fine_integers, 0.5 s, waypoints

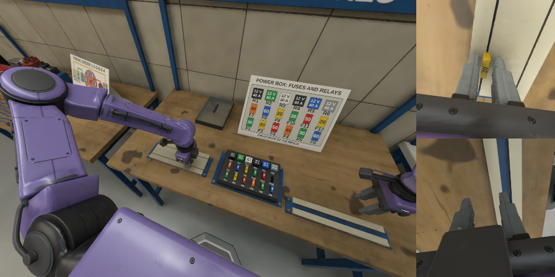R 443 -387 115, 0 0 -100, -100 -4 0, 38. L 396 235 42, 0 0 -100, 100 4 0, 22. Base. Head 22 51. Camera 121 29 623, 58 24 -78, 38 -92 0
44285,-38724,11501,22683,-21725,10,3779,39576,23515,4243,21738,22675,-26,2169,0,0,0,3923,8884

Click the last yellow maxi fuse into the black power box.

44258,-38739,11505,22699,-21707,31,3779,39587,23509,4315,21739,22676,-27,0,1,1,-1,3914,8879
